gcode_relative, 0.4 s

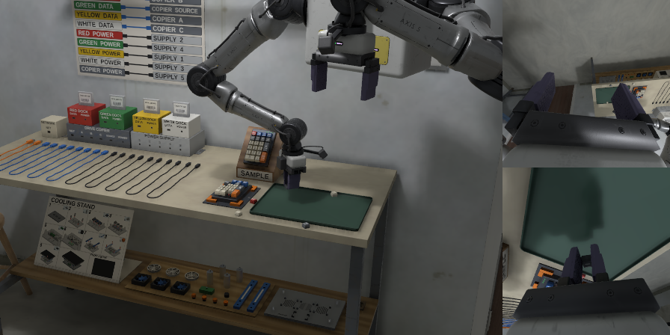R 4 -232 64, 0 0 -100, 50 87 0, 18. L 524 225 537, 0 0 -100, 0 -100 0, 94. Base. Camera 1516 783 800, -74 -58 -35, -62 79 1

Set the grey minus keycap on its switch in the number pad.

T1 G91 G1 X26.8 Y-104.8 Z-1.4 A0.2 B-0.1 C30.7 S13.9
